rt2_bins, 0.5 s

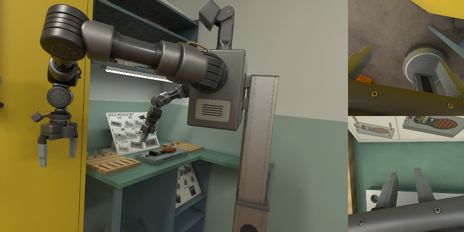R 577 -373 101, 36 -1 -93, -6 -100 -1, 28. L 519 362 170, 0 0 -100, 0 -100 0, 110. Base. Camera -79 934 409, 32 -94 -9, -94 -33 8

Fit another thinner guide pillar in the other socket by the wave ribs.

0 174 202 128 128 117 149 184 128 128 128 128 128 128 0 128 128 128
